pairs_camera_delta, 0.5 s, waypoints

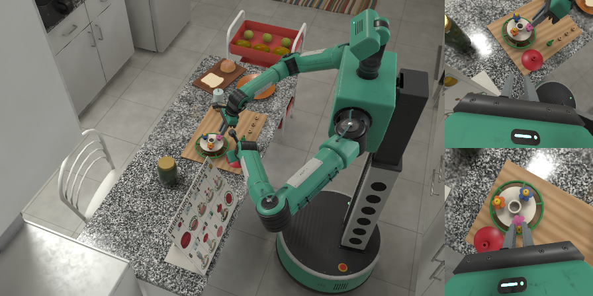R -3 -82 2124, -36 70 62, -30 -72 63, 14. L 55 38 1891, -20 15 97, 92 -30 24, 22. Base. Camera 1647, -1 -66 -75

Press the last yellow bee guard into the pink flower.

R: position x=-14 y=+10 z=+3 rotation rx=-0.1 ry=-0.1 rz=+0.2 grip=-10 | L: position x=+0 y=+0 z=+0 | base forward=+0 left=+0 turn_left=+0.0
